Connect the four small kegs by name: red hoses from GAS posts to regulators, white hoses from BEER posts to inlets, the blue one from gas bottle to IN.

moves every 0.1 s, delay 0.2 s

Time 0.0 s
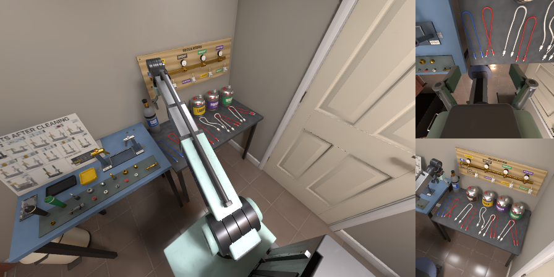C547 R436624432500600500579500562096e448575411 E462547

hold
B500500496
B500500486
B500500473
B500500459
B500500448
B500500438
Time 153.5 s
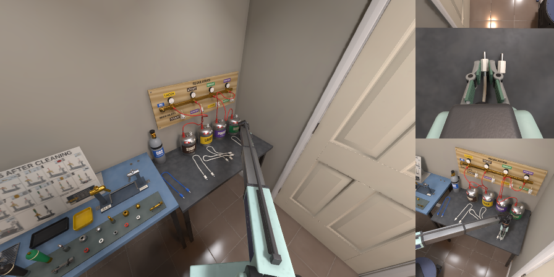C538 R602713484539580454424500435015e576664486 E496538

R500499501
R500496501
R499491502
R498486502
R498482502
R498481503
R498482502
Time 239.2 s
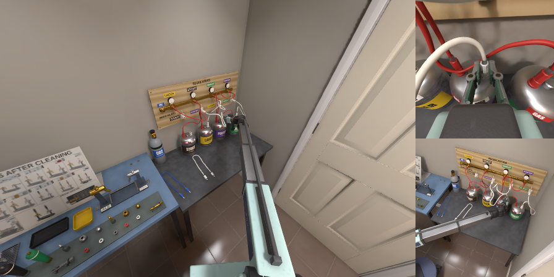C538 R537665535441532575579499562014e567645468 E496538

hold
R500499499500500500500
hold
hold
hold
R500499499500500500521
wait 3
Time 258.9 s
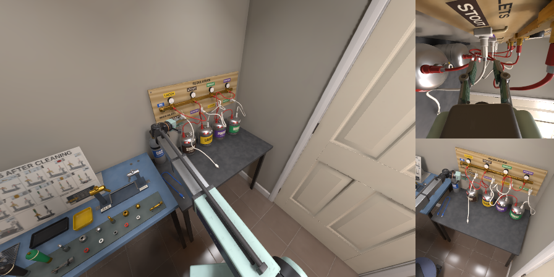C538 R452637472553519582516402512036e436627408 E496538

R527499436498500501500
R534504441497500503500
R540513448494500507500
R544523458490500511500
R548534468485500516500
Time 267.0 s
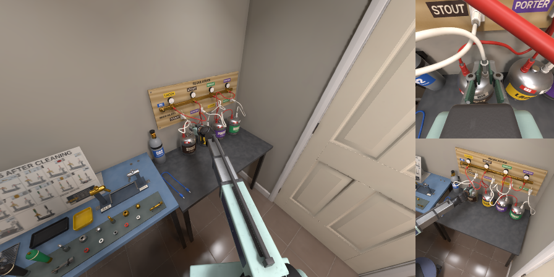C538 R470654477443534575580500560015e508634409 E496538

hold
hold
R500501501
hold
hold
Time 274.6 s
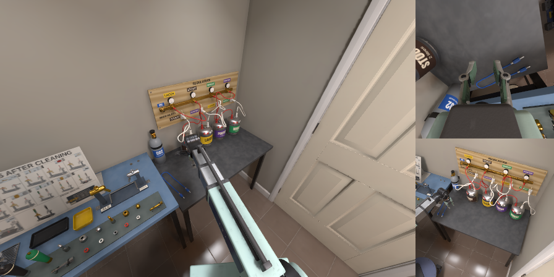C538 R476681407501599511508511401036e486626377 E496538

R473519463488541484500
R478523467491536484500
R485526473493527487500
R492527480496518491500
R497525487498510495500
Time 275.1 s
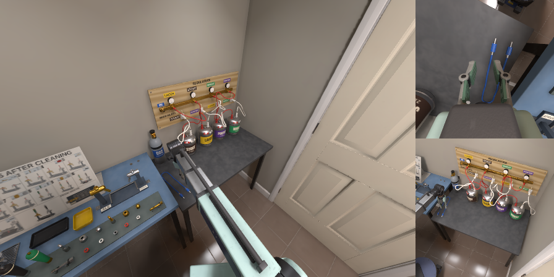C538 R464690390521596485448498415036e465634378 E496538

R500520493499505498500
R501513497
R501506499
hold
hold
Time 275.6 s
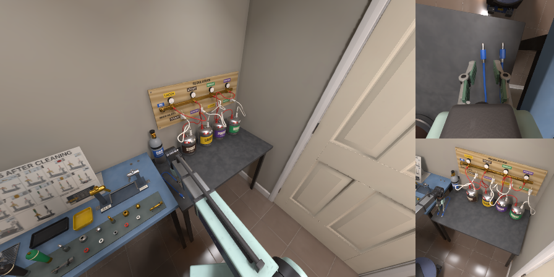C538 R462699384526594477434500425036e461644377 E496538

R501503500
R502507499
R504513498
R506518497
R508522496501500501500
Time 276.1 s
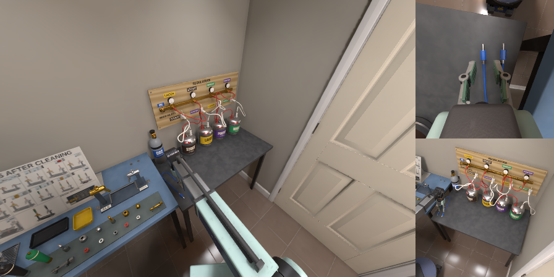C538 R463702384526594477434500425036e461645377 E496538

R508524496
R507521496
R505517497
R503512497
R502508498
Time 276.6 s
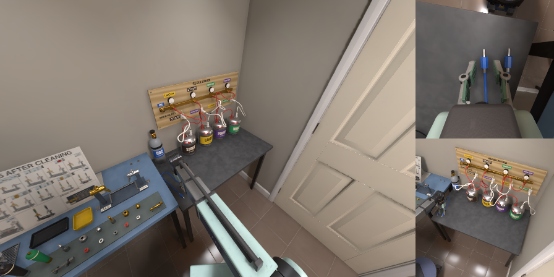C538 R466711382525594477434500425036e465653375 E496538

hold
hold
hold
R500500500500500500464
hold
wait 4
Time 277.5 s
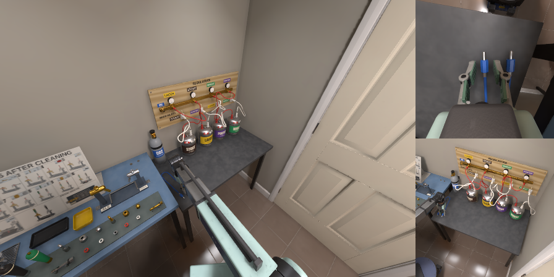C538 R466714382525594478434500425036e465656374 E496538

hold
hold
R500499500
R500496500
R500491501
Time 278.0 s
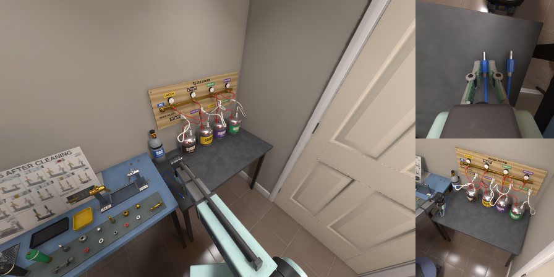C538 R466714382525594478434500425015e465656374 E496538

R499485501
R499481502
R498480501
R499482501
R499486501
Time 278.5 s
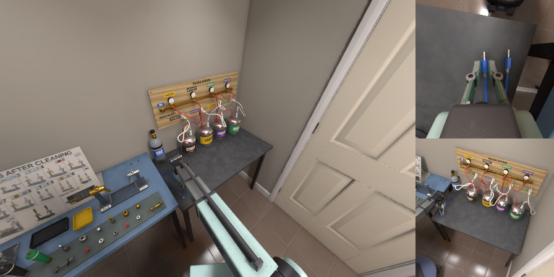C538 R466708382525594478434500425015e465652374 E496538

R499491501
hold
R500498500
hold
hold
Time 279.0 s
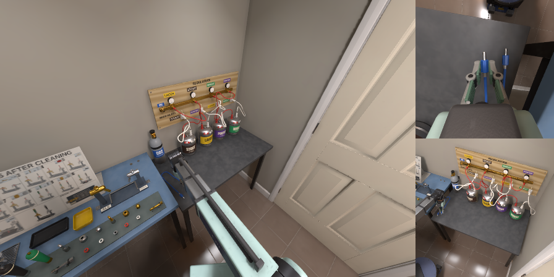C538 R466703382525594477434500425015e465647374 E496538

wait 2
R499494502500496500500
R499486505501492500500
R498472511502484500500
R498460516502476499500
R498447520502468498500
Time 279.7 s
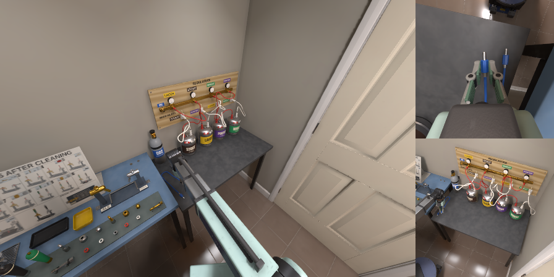C538 R465700383527594480439500421015e464645374 E496538

R497438523502464497500
R497432526502461496500
R497430528502461494500
R498429530501462492500
R498427531500463491500
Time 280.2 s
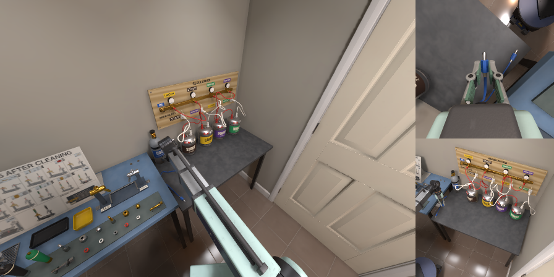C538 R464675393535593499485504401015e459626374 E496538

R498426533499464489500
R499425534499464488500
R499426534499465486500
R499426534498465485500
R499427534498466483500
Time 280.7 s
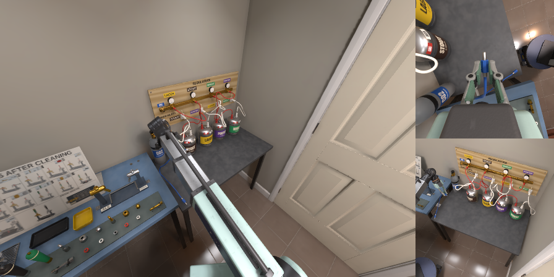C538 R463643407544588521540501408015e454601375 E496538

R499430533497467482500
R499439528497468480500
R499451521497468479500
R500468513496468477500
R500481507496469475500
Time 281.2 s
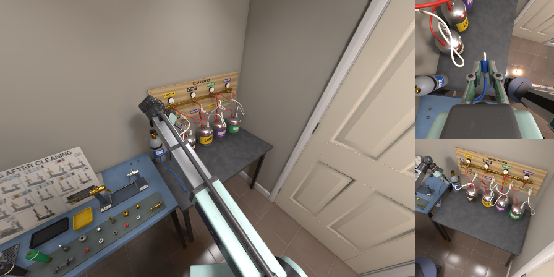C538 R463612421550577541578482440015e449578379 E496538

R500490502496470474500
R500494500496471472500
R500496499495473471500
R500496499495474470500
R500496499495475469500
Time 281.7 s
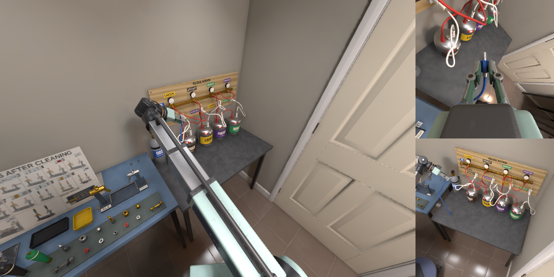C538 R463605423553560561582447481015e448578371 E496538

R500496499495477468500
R499498500495479467500
R495499504495481468500
R488502511496485473500
R479506521497489480500
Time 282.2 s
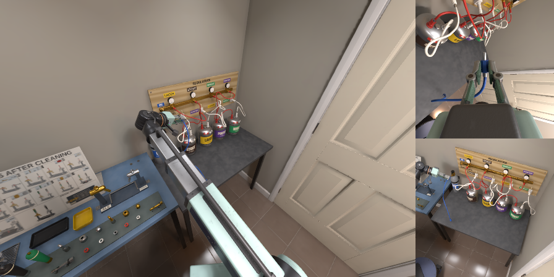C538 R463603423552539576549414511015e449587362 E496538

R467511533499494487500
R458515542500497493500
R453517547
R454517547
R458514544
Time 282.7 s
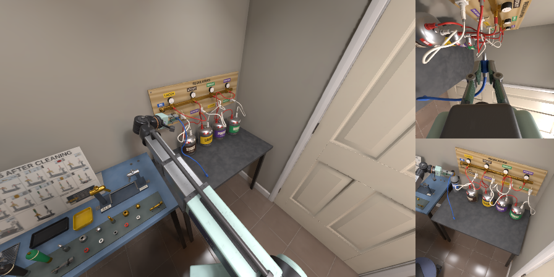C538 R450607435550529581524405519015e440596369 E496538

R464510540
R471506533499499500500
R478502526
R486500517
R491500511
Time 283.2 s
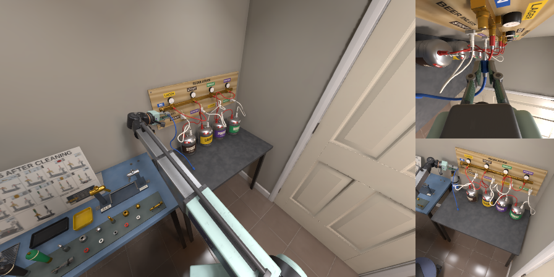C538 R434612453550529581524405519015e423600388 E496538

hold
R498500502
hold
hold
hold
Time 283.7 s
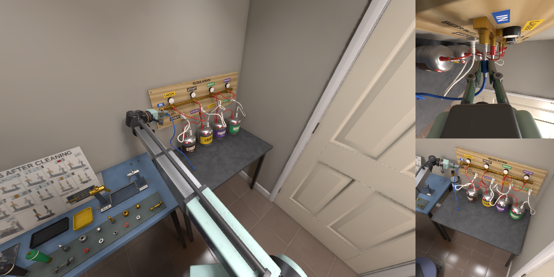C538 R431612457550529582524405519015e419600393 E496538

hold
hold
hold
R499500502
R498500504
R497500505
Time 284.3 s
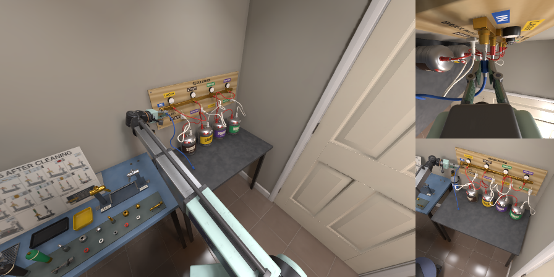C538 R430612457550529582524405519015e419600393 E496538

R496500506
R496499505
R496500506
R496500505
R496500505
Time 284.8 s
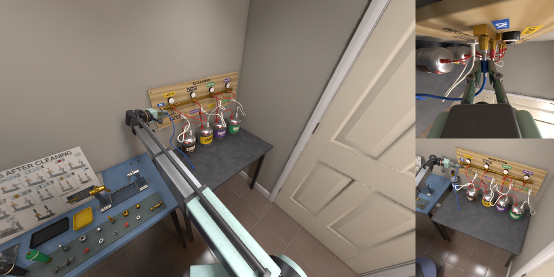C538 R429612459550529582524405519015e417600395 E496538

R495500505
R495500505
R495500506
R494501507500499500500
R493501508
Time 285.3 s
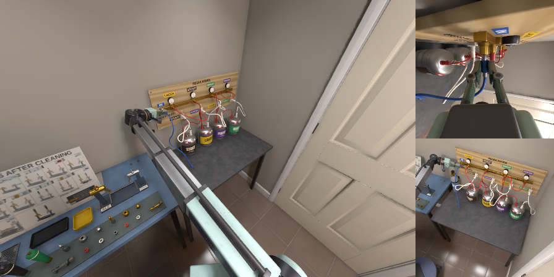C538 R428612461550529581524405519015e415600397 E496538

R493501507501498500500
R492502509
R490502510501497500500
R489502511
R488503512
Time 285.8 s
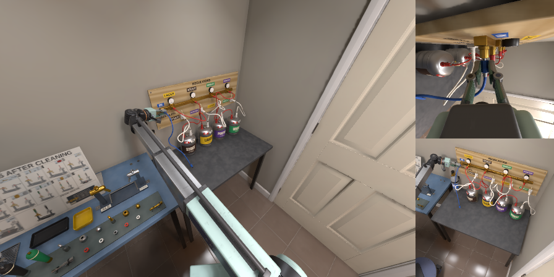C538 R426612463551529581524405519015e414600399 E496538

R488503511500496500500
R487503513
R485503514
R483504516
R498503503500500500500
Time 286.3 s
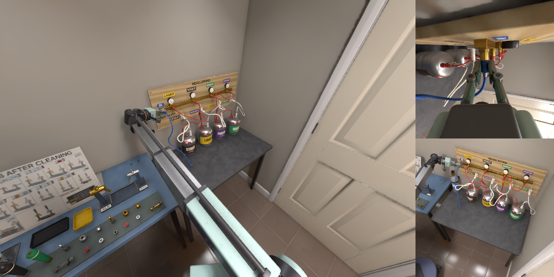C538 R425612464550529581524405519015e412601400 E496538

hold
hold
hold
hold
hold
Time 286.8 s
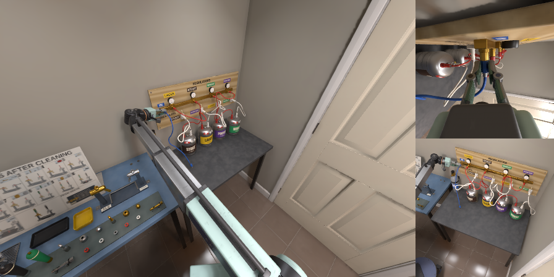C538 R426612464551528581524405518015e413600400 E496538

R499502500
R501501498499500500500
R502500498
hold
hold
R500500500500500500500
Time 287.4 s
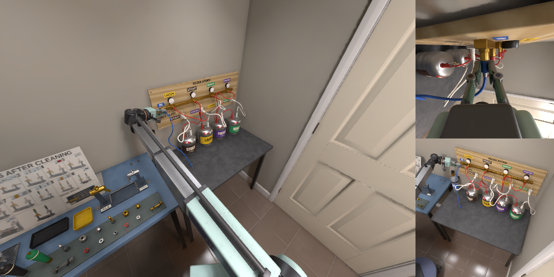C538 R426612463551528581524405518015e414600399 E496538

hold
hold
hold
R500500500500500500521
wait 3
R500500498
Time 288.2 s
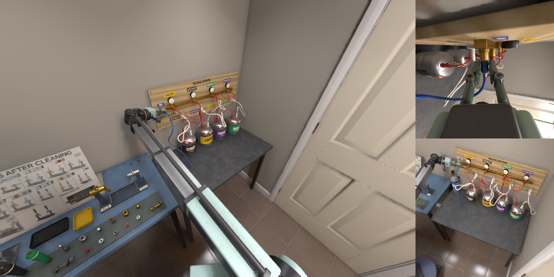C538 R426612463551529581524405519026e414600399 E496538

R499499494
R499497488499500499500
R499495479497498496500
R502495469495496493500
R509495457491492488500
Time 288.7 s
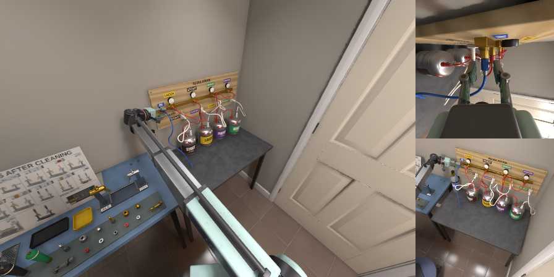C538 R426612462551529581524405519036e414600397 E496538

R518499449488488483500
R527507446485485479500
R533519448484483476500
R536531452484483475500
R536540456484482474500
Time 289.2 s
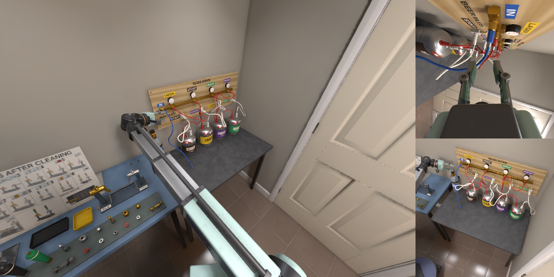C538 R431611443546531583501406534036e422598378 E496538

R536545458485482474500
R536547459485481474500
R537548459486481474500
R537548460487481473500
R537549460488480473500
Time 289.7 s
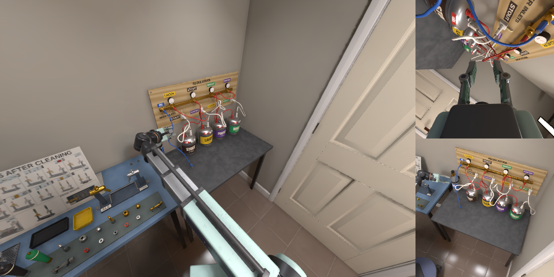C538 R447628423535535587455425549036e444612356 E496538

R536549460489480473500
R535549462489480473500
R530551467490480473500
R523555476490479473500
R515559486491479473500
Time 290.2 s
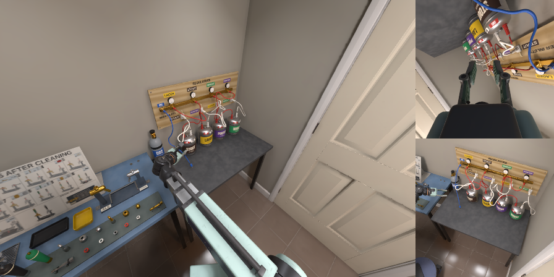C538 R463650406524539589417460539036e466628337 E496538

R507563498492479473500
R500566507493479474500
R496566514494481476500
R496561516495484479500
R497550517497488485500
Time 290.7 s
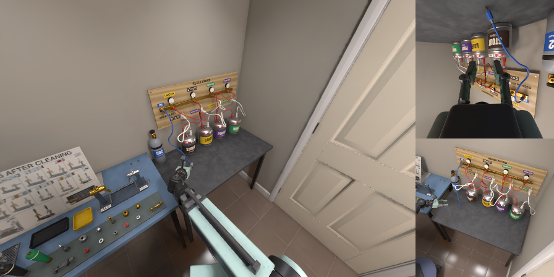C538 R469676400512542590401503512036e478648330 E496538

R498538515498492490500
R499525512
R500514508499498498500
hold
R500502501
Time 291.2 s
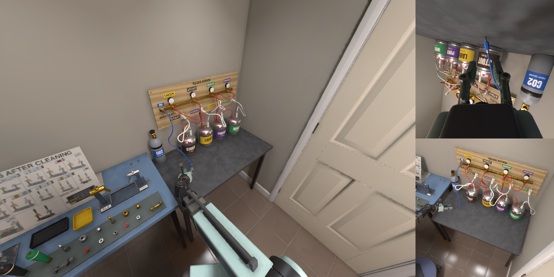C538 R468697407506544590404526494036e479664337 E496538

hold
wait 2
R500501503
R501504508
R501508516
R501512522500499500500
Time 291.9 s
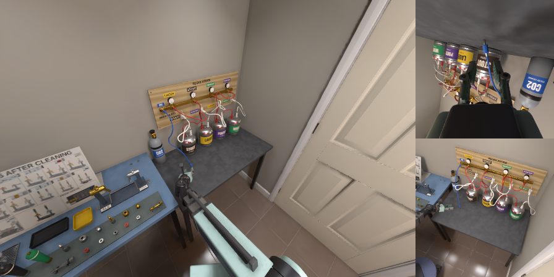C538 R468699409506545589404526493036e479666339 E496538

R501515529
R501517533
R501517533500499500500
R501517531
R501513525
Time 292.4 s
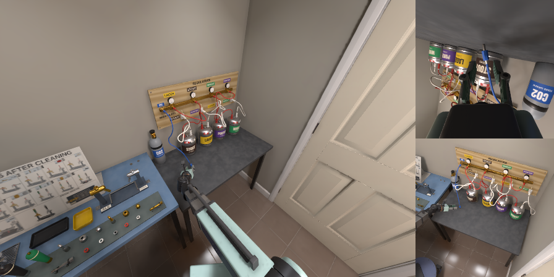C538 R468704418505545589404526492036e479670348 E496538

R501510520
R500506513
R500504508
hold
hold
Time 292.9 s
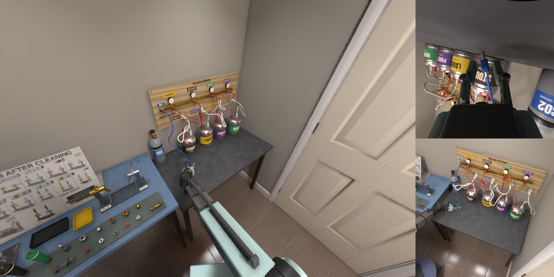C538 R469710430504545589404526492036e479676358 E496538

R500500500500500500464
hold
hold
hold
hold
